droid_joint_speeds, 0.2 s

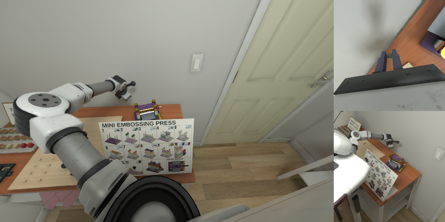R joints -45 110 117 82 93 43 8, 943 108 137, 54 8 -84, -64 -60 -47, 17. Torso joints 682. Base. Head -15 46. Camera 248 -21 654, 67 -18 -72, -26 -97 0

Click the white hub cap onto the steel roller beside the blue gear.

[0.62, -0.03, 0.02, -0.10, 0.32, 0.73, -0.13, 0.94, 0.009, 0.000, 0.000, 0.00, 0.00, 0.00]
